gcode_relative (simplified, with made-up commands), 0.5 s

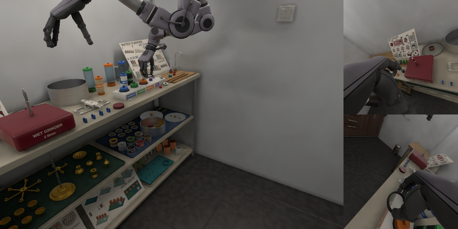R 294 -226 937, 0 0 -100, 64 77 0, 42, tips 15 17 124, 23 72 125, 5 75 126, -12 43 56, -28 40 51. L 554 285 1184, 0 0 -100, -100 0 0, 96, tips 15 12 123, 26 -105 124, 5 -106 125, -16 -106 122, -40 -102 103. Base. Camera 331 1061 1252, -12 -90 -42, -99 15 -3

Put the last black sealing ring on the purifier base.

T1 G91 G1 X0.0 Y0.0 Z0.0 A0.0 B0.0 C0.0 S27.0
M100 (base) 86.3 14.7 1.7
